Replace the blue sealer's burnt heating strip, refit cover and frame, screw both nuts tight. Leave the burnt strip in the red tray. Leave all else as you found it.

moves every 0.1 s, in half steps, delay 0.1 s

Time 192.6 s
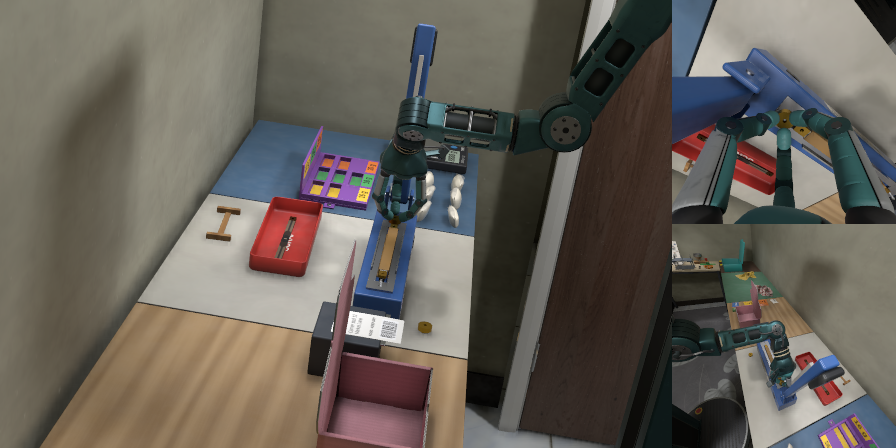C525 R556710717500600507479506402014t500485653i514508652m487507651e616643688

R498508500500620506500
R498496500500566502500m499501502
R498476500500474496500
R500472500500408494500i499499501m500500501
R506490498500386492500i499500500m501500499
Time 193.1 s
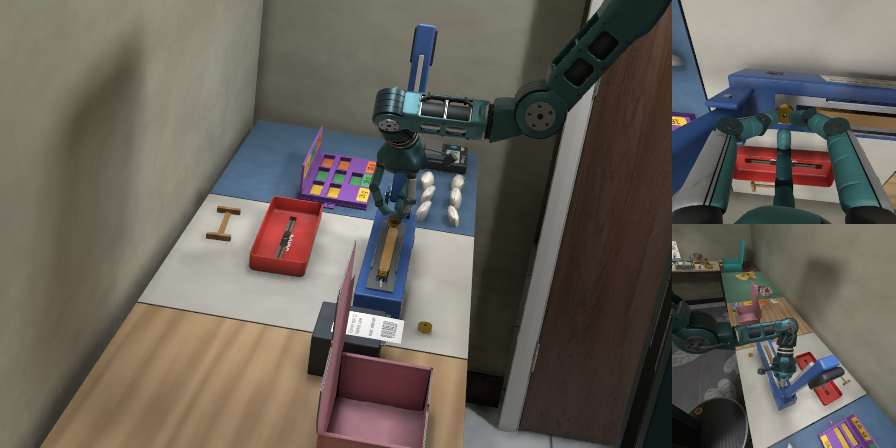C525 R555706718501600506463506407015t500485653i514508653m486508653e614642688

R506508498500384492500
R502516500500384492500
R500522502500436496500
R498530502500530504500
R498524500500596508500
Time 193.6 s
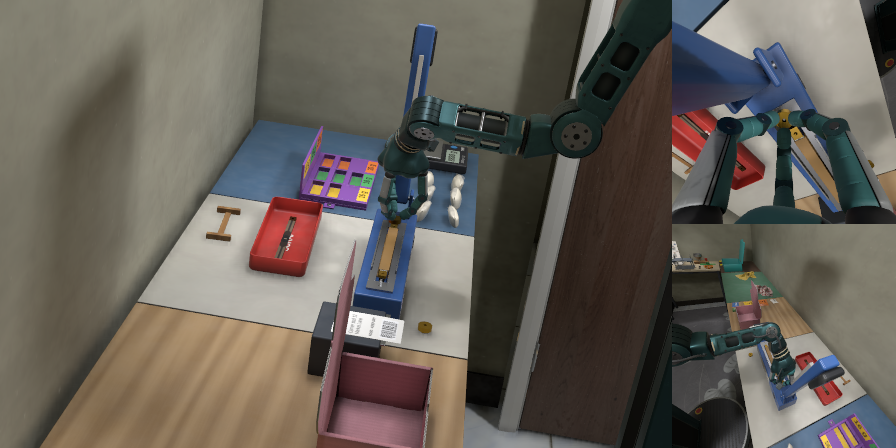C525 R556709717501600506522506403013t500485653i514508653m488507651e624646687

R502518500502616506500m498501502
R500514500500620506500
R500510500500620506500m498501503
R500498500500566502500m497502503
R500478500500472496500
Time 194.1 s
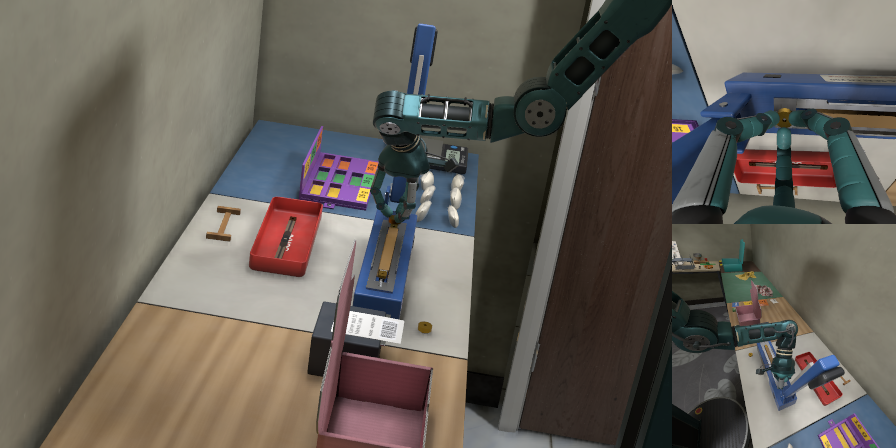C525 R556709717500600507434505425013t500485653i514508652m488507652e608639690

R500472500500410492500
R504490498500388492500m499500500
R506508498500384492500m501500499
R504516500500384492500
R500514502500410494500
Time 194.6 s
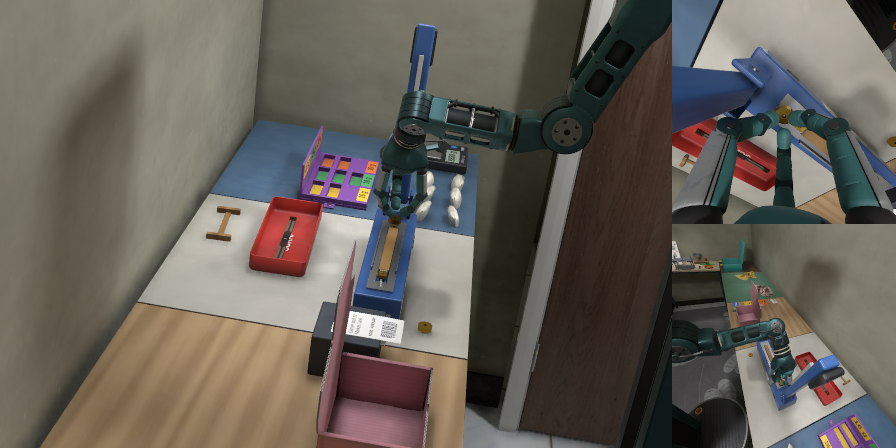C525 R556708717502600507527506404014t500485653i513508653m486508653e625646687

R498508502500458498500
hold
R500502498500500502500
R502500498
R502500500500500500500
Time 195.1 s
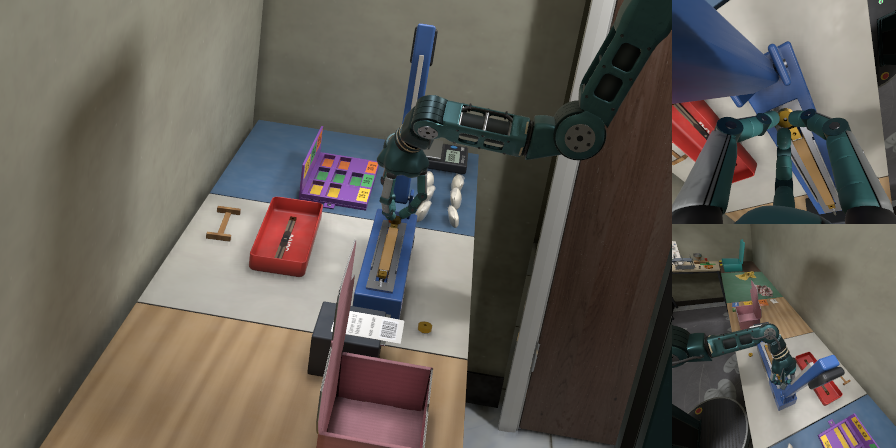C525 R556709717501600507545506411014t500485653i513508653m486508653e629647687

hold
hold
R500516500498548504500
R500528498500598506500
R500520500502616506500
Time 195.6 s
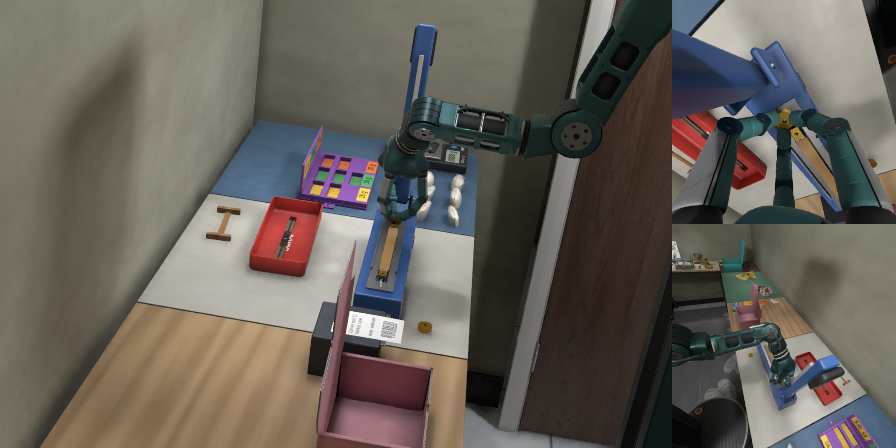C525 R556710717500600507511507401014t500485653i514508652m487507652e622645687

R500514500500618506500
R498512500500618506500
R498504500500602504500m500500501
R498486500500520500500
R498470500500432494500i501500502
